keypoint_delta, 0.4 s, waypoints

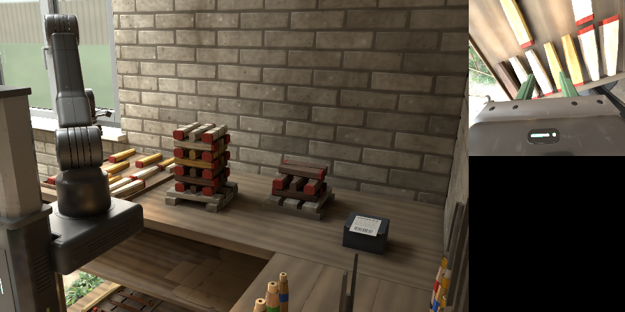R -584 474 1625, 6 100 6, 74 -1 -68, 47. Base. Camera 625, 0 29 96, 100 -1 0

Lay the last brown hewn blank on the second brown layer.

R362575538477501474495501500 B500500500
